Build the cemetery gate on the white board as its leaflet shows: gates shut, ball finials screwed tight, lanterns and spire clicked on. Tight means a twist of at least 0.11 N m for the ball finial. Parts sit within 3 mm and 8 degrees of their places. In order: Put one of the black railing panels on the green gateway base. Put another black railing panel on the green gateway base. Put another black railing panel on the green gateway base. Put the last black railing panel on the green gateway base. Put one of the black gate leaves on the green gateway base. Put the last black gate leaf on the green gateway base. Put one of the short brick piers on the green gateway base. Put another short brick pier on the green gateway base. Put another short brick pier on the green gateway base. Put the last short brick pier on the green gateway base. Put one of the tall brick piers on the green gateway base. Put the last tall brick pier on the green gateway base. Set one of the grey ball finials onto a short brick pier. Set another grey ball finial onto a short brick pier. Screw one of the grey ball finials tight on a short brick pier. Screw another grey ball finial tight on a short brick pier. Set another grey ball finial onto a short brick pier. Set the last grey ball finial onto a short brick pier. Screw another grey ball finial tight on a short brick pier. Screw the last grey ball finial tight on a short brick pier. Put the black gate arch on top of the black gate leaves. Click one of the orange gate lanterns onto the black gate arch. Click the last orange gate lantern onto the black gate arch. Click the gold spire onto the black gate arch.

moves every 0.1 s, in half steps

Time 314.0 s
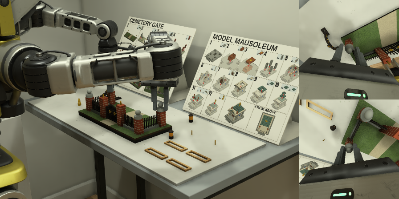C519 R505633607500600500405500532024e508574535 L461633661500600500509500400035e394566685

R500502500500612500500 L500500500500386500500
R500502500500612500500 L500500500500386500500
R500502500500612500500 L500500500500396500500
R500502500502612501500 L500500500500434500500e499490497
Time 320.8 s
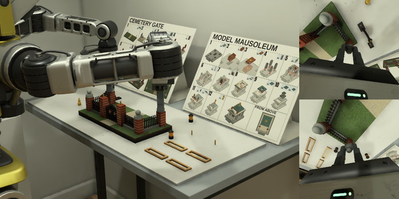C519 R505633607500600500514500599024e508573535 L461633661500600500513500599024e393572686

R500504500502622501500
R500502500500620500500
R500502500502620501500
R500502500502612501500e499492497
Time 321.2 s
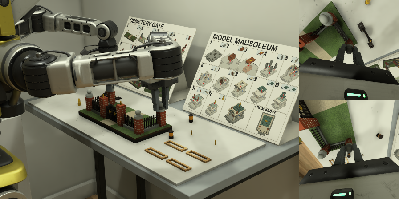C519 R505633607500600500586500551024e508574535 L461633661500600500513500599024e393572686

R500502500500572500500
hold
R500502500500504500500
hold
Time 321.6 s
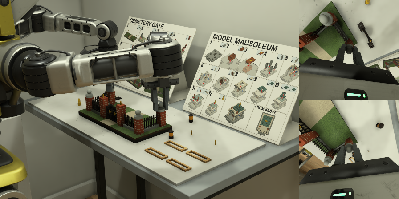C519 R505633607500600500595500532024e508572535 L461633661500600500513500599024e393572686

L500502500500502500512
hold
hold
hold
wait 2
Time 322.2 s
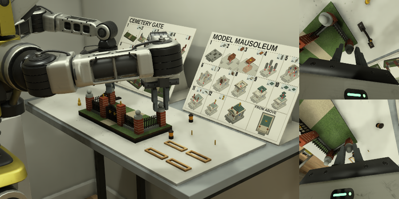C519 R505633607500600500595500532024e508572535 L461634661500600500514500599036e393572686

R500502500500454500511 L502490501
R500500500500408500500 L500476500
R500500500500392500500 L500464500
R500500500500392500500 L499458504500496500500
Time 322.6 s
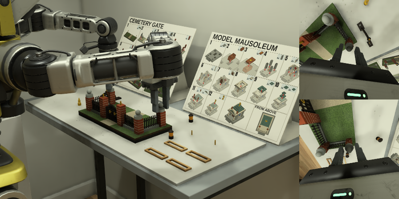C519 R505633607500600500566500575035e508573535 L461629661500600500514500599036e393570686

R500500500500390500500 L500464514500486500500
R502498501500390500500 L497478525500476500500
R502500501500390500500e500498500 L498490535500460500500
R499500502501390498500 L498498542500448500500
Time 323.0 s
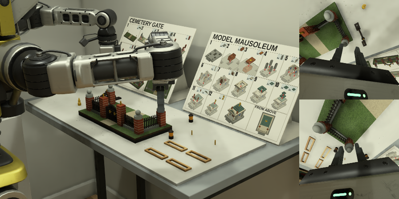C519 R505633607500600500490500599035e508574535 L460624666500600500496500600036e391568687

R500500500501390498500 L495504545500440500500
R500500500500392500500 L494510544500438500500e488496504
R500500500500392500500 L497516544500440500500
R500500500500390500500e500500500 L496522541500448500500
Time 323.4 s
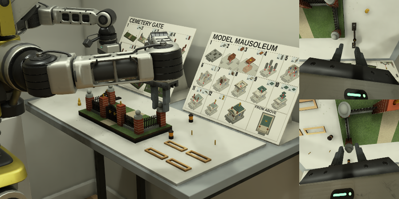C519 R505633607500600500421500561035e508575535 L459626676500600500453500588036e388568688

R500500500500390500500 L496532534502460501500
R500500500500390500500 L499540526500474500500
R500502500500390500500 L499538516500486500500
R500500500500392500500 L497528508
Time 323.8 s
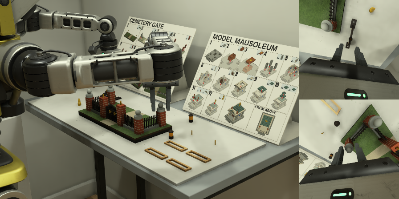C519 R505633607500600500401500484035e508576535 L459633681500600500434500575036e388571689

R500500500500392500500e500498500 L499514502
R500500500500390500500 L500504500500500500500
R500500500500390500500
R500500500500398500500 L501500498
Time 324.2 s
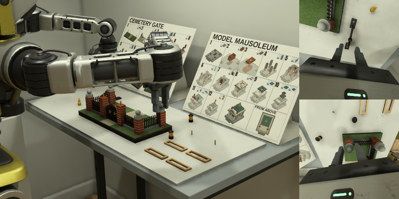C519 R505633607500600500444500417035e508576535 L459635682500600500434500575036e387572689

R500500500500436500500
R500500500500476500500
hold
hold
